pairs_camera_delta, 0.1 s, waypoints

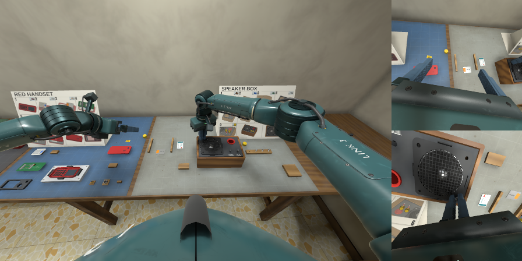R 33 33 650, -1 74 67, -90 29 -34, 7. L -297 -13 532, 19 6 98, 97 15 -20, 110. Base. Head 0 43. Camera 571, 0 -73 -68

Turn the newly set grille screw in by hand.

R: position x=+0 y=+0 z=+0 rotation rx=+0.0 ry=+11.1 rz=+10.3 grip=-7 | L: position x=+0 y=+0 z=+0 rotation rx=-0.5 ry=+0.0 rz=+0.2 | base forward=+0 left=+0 turn_left=+0.0
